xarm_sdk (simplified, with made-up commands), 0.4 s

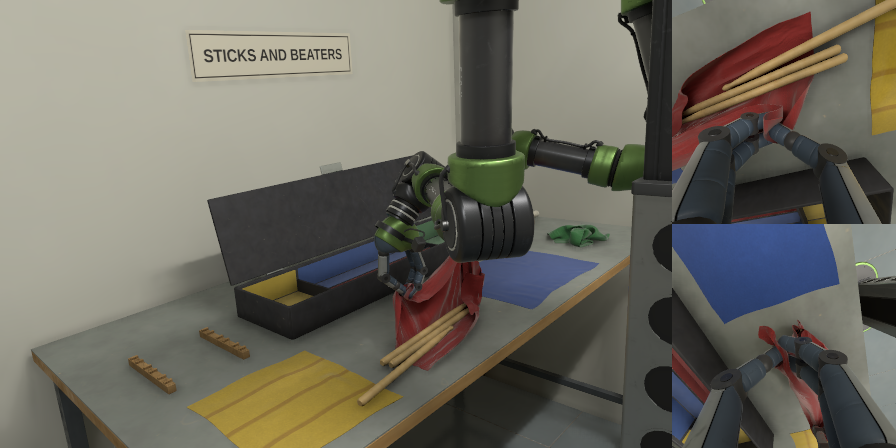R 370 -185 947, 0 0 -100, -97 26 0, 0, tips 0 -7 145, 12 3 147, -12 2 146. L 375 64 903, 0 0 -100, 37 93 0, 0, tips 0 -7 139, 12 -15 144, -12 -15 145. Base. Camera -289 822 1295, 72 -65 -24, -68 -73 -8
right.set_servo_cartesian([370.0, -184.6, 946.9, 180.0, 0.1, -104.8])
right.set_gripper_position(0)
right.move_thumb(0.0, -7.3, 145.3)
right.move_index(11.5, 2.7, 147.0)
right.move_middle(-11.5, 2.3, 146.4)
left.set_servo_cartesian([374.5, 63.6, 903.5, -179.9, -0.2, 158.4])
left.set_gripper_position(0)
left.move_thumb(0.0, -7.1, 138.8)
left.move_index(11.5, -15.1, 144.1)
left.move_middle(-11.5, -15.0, 145.3)
base.move(0.0, 0.0, 0.0)

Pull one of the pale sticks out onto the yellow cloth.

right.set_servo_cartesian([370.9, -185.0, 956.7, 179.9, 0.1, -105.8])
right.move_thumb(0.0, 21.5, 127.0)
right.move_index(11.5, -21.6, 132.5)
right.move_middle(-11.5, -20.4, 133.0)
left.set_servo_cartesian([374.8, 60.2, 904.1, -180.1, 0.1, 154.2])
left.move_thumb(0.0, -21.3, 128.5)
left.move_index(11.5, 0.0, 137.7)
left.move_middle(-11.5, 4.2, 136.6)
base.move(-0.1, 0.0, 0.0)
